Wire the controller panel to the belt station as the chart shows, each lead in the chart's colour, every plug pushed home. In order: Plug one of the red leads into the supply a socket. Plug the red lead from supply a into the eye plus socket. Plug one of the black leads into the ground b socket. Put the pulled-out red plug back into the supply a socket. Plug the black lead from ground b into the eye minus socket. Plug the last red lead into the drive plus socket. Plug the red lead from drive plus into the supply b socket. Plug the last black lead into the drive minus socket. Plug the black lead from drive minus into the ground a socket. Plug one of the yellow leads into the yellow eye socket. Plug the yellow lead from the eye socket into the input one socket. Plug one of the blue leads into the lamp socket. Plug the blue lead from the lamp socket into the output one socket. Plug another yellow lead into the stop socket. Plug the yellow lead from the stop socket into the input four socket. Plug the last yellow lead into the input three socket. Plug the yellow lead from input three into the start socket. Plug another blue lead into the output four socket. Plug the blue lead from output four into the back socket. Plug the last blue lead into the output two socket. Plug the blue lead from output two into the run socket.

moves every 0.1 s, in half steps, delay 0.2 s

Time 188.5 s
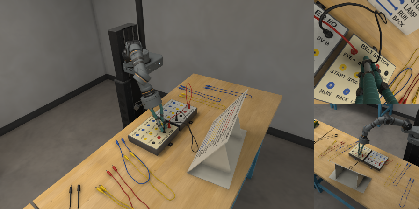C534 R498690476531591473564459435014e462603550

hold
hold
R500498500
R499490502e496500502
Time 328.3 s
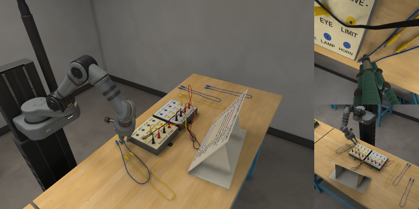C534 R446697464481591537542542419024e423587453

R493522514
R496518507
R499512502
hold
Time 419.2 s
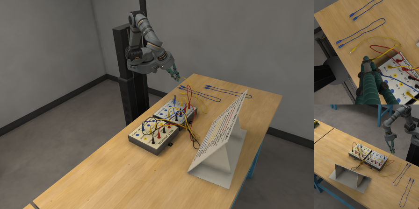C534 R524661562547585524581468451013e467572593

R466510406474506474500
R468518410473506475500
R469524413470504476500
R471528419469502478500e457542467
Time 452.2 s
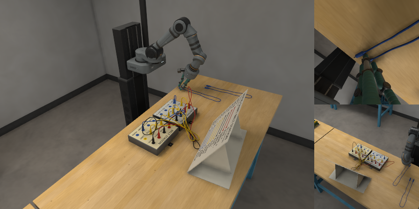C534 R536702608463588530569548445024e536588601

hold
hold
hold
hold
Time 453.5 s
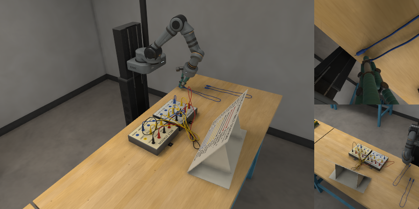C534 R536698608470591527573540444014e528582603

R519416453495502471500
R521416447494502472500
R518424435491504473500
R513434425490506472500
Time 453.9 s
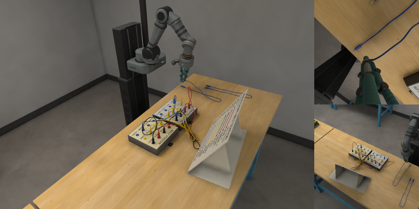C534 R539681600493597522579519442014e506570607

R506444413490506472500
R503452407489504473500
R500458405486506474500
R496462404483506475500
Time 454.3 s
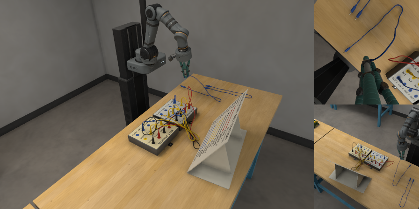C534 R542666585515598515579497438014e492567609

R479470408483506475500
R464482409482508476500e443498485
R448494411482508476500
R439500415481506478500
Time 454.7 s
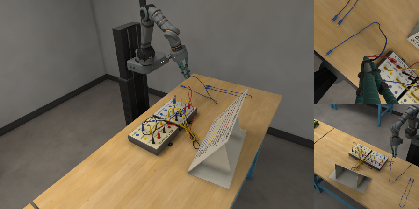C534 R540658564534594504574476437013e483567605

R436502415478506479500
R436504418477506480500
R430510424477506480500
R425516432476506482500
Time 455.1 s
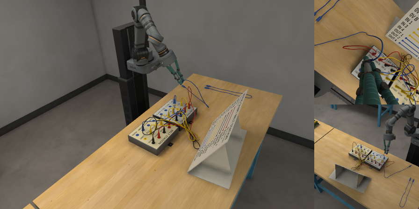C534 R526657542550585486564453439013e467567600

R417526444473504483500
R412534455473504483500
R409538460473504483500
R417542463472502484500
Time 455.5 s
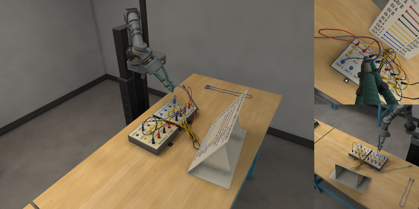C534 R509662528561573469554434448013e454570595

R439554470470502483500
R464566479472502484500
R488568482477502487500
R509562487482502491500e494570439
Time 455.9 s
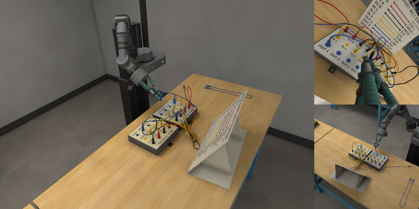C534 R493672521568557454543418462013e441581581

R515544491489500495500
R515524495
R513510499
R509502501500500500500
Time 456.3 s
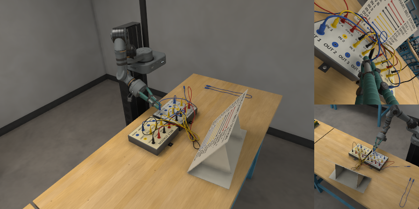C534 R493684518571548448538412472013e441592572

hold
hold
R503504499505500503500
R504508498507500507500
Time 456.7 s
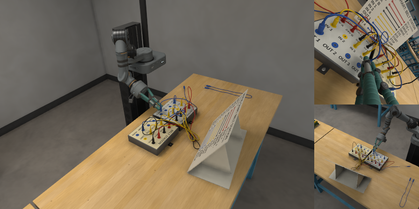C534 R494684518571548448538412472013e442592572

R503510499
R500510500
R499510502
R500508500
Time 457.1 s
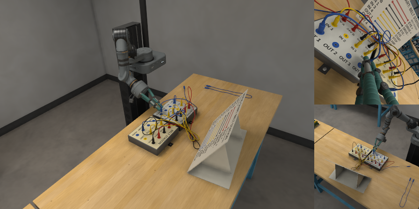C534 R495686518569552450541414469013e443591572

R500508500
R500510500
R500510500502500501500
hold
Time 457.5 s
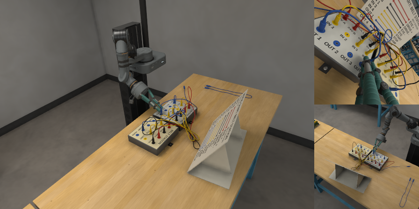C534 R495687518569551449541414469013e443593571

hold
R503504499510500514500
R504506501520500525500
R503504502523500531500
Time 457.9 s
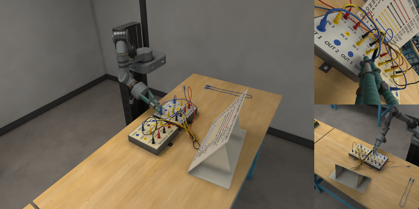C534 R494688518569553450542415468013e444591571

R501502503523500531500
R501504503522500529500
R499504502520500525500
R500512500
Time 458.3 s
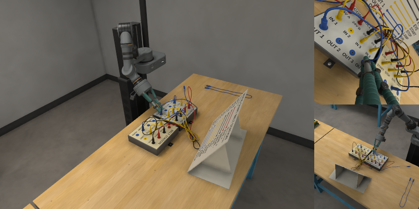C534 R495688518554575461560433456014e453582577

R500520500500502500500
R497524501
R497526501
hold
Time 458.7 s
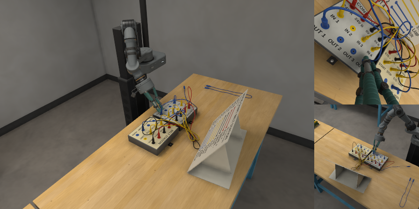C534 R495688518549579464563439453014e454582577

R502514501
R502508501
R502500501
R502498501
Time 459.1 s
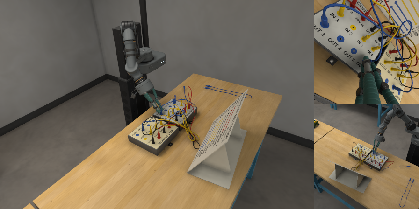C534 R495690518549579464564439453014e454582576

R502496501
hold
hold
hold
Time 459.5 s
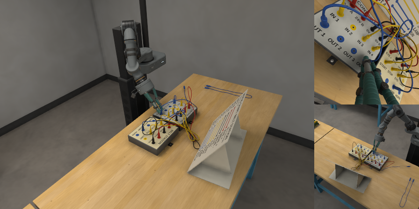C534 R495689518548580465564440452014e455582577

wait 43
R499496502500500500510
hold
hold
hold
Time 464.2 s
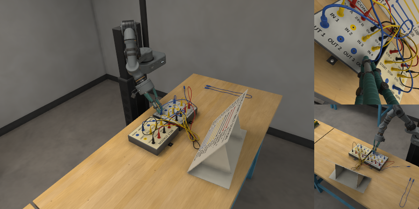C534 R495689518548580465565441452018e455581577

R497498501
R496490502
R494476506
R489462510
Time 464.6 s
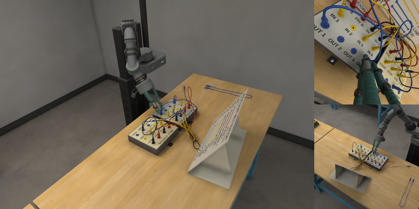C534 R494688518548580465564441452024e455580578

R487448513503500499500
R488438518506504502500
R495428526514510504500
R503420535522516507500
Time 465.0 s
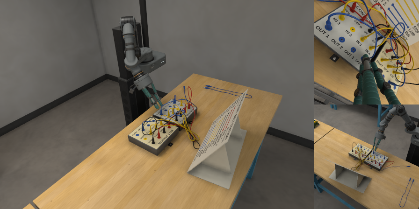C534 R492679520548581466564441451024e454574586

R513426546526520507500
R525444561529522507500
R537464572531522508500
R550482580528520509500
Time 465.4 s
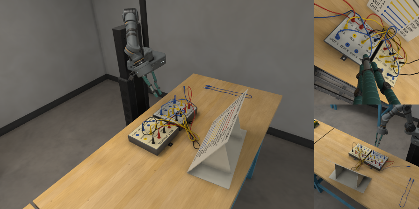C534 R493663529541587473559452435024e460567601

R558494588528520509500
R561498590526520507500
R561496590526518507500
R560496591525518509500
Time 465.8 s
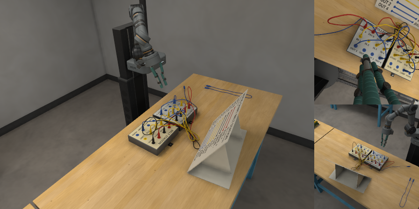C534 R504659547532593485549470418024e469565611

R561498590524518511500
R563500591524518511500
R559508586524518511500
R553526575523518513500
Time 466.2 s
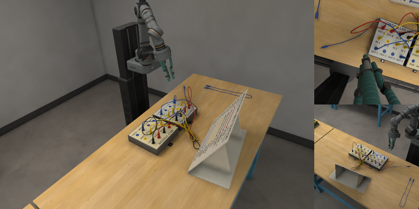C534 R515658564526597496539486409024e475565617

R549546563525518514500
R546568554523518515500
R543580547522520517500
R541584543522520517500
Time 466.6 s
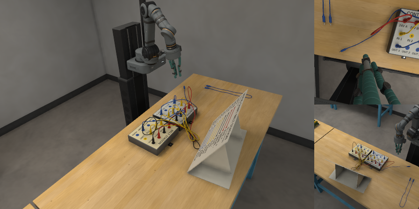C534 R527663581516598510526505404024e486565617

R539582542521520516500
R538580541519522515500
R532568535518520512500
R522548524513514509500
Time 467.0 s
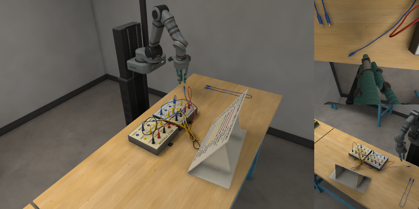C534 R537684592504596527507527404024e509572601

R513526513507508504500
R506510506
hold
hold
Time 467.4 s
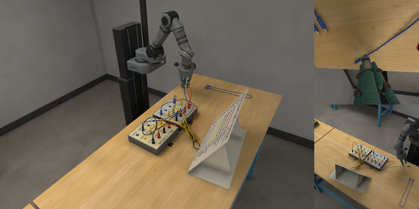C534 R542693596501594535496535407024e517577596

hold
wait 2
R498500499
hold
hold
